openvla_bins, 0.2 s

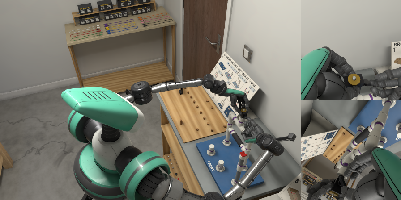R 458 104 1276, -24 -73 65, 9 65 76, 18, tips 15 30 124, 23 63 125, 6 64 126, -10 40 66, -21 39 59. L 443 54 1308, 36 93 6, -92 37 -15, 15, tips 14 -31 124, 19 -61 125, 4 -61 125, -12 -55 122, -28 -57 109. Base. Camera 1298, -7 -75 -66

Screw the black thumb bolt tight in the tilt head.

129 128 127 147 184 65 48 128 128 128 128 128 128 128 128 128 128 128 128 128 128 128 128 128 128 128 128 128 1 128 128 128 128 128 128 128 128 128 128 128 128 128 128 128 128 128 128
